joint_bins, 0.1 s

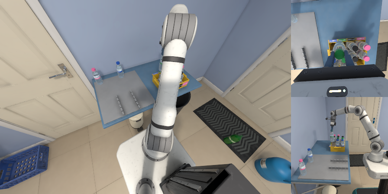R joints 41 30 74 6 69 -39, 550 -393 291, 15 -1 -99, -6 -100 0, 30. Torso joints 529. Base. Camera -12 112 692, 52 -30 -80, -50 -86 0

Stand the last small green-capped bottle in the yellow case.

130 127 131 128 126 125 43 128 128 128 128
